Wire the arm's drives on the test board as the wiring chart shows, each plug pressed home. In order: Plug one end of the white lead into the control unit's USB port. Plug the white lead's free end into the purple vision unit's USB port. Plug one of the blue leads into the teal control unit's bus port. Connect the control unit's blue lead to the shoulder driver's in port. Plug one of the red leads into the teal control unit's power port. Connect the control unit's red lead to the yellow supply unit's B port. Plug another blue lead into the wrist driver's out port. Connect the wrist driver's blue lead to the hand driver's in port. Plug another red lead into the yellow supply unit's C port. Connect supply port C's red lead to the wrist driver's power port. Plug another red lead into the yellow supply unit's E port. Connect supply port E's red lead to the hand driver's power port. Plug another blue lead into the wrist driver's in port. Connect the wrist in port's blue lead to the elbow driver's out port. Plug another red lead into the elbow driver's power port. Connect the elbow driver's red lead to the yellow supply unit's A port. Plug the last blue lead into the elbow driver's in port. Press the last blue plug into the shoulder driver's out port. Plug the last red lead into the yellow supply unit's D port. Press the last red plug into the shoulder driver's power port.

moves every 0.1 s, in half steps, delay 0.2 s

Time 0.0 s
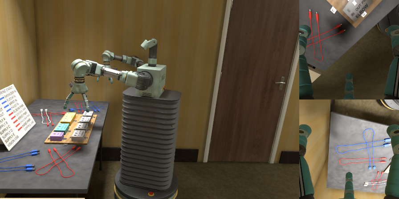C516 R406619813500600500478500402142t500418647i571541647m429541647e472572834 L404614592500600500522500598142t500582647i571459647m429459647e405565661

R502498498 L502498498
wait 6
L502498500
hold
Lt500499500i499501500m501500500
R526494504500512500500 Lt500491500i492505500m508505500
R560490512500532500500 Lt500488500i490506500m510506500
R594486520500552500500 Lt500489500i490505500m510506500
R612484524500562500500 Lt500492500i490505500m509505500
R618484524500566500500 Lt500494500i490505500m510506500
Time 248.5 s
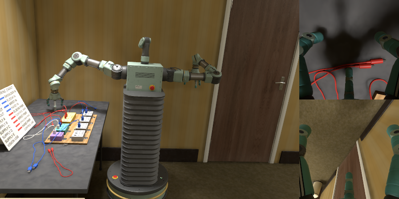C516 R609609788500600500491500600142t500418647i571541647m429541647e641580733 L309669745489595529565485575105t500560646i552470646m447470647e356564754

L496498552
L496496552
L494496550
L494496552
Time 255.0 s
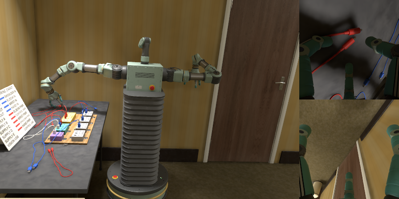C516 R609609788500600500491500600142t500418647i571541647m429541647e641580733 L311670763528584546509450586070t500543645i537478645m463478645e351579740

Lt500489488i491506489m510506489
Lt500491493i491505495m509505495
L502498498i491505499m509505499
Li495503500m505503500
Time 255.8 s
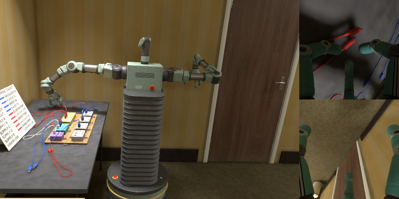C516 R609609788500600500491500600142t500418647i571541647m429541647e641580733 L310670763528584546509450586033t500527633i520489633m480489633e351580740

Lt500498500i499500500m501500500
Lt500499500i498501500m502501500
Lt500497499i496502498m504502498
Lt500499500i499500500m501500500
L502498500502500502500t500497499i497502499m503502499
L502500500502500506500t500500501i502499502m498499502e502488502
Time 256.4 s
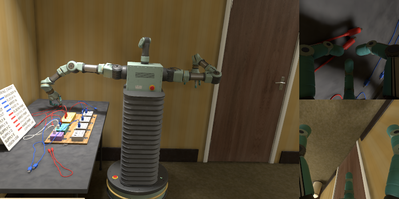C516 R609609788500600500491500600142t500418647i571541647m429541647e641580733 L310670763528584546509450586023t500521632i516491632m484491632e351580740

L504502498502500510500t500500501e500482504
L504504498504500514500
L504504498504500514500
L504504498504500516500
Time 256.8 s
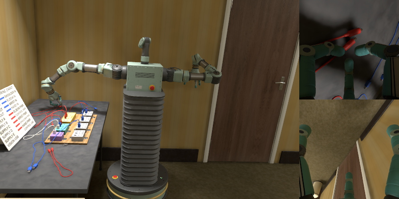C516 R609609788500600500491500600142t500418647i571541647m429541647e641580733 L311671763525584547511449585022t500520632i516491632m484491632e351578740

L504506498502500514500
L504506498502500514500
L504506498502500512500
L504506498502500510500
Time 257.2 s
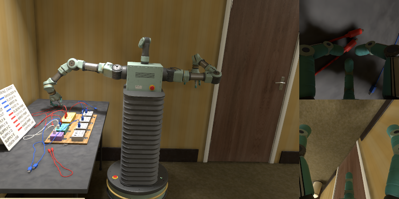C516 R609609788500600500491500600142t500418647i571541647m429541647e641580733 L311672763517585549516448584023t500520633i517490633m483490633e352574742

L502506498
L500504500
L500504500
L500504498
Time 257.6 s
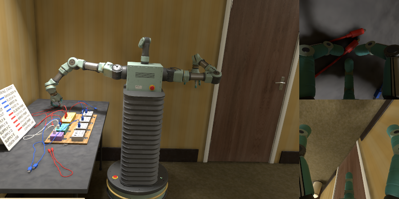C516 R609609788500600500491500600142t500418647i571541647m429541647e641580733 L311674763512586550519448584023t500520633i517490633m483490633e352573743

L502506498
L502506500
L502506500
L500506498
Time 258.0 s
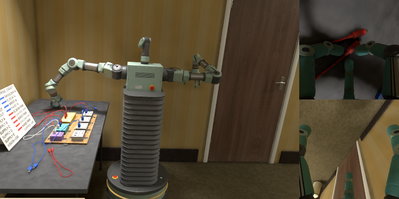C516 R609609788500600500491500600142t500418647i571541647m429541647e641580733 L311675763512586550519448584023t500520633i517490633m483490633e352574742

L500506498
hold
Li501498500m499499500
hold
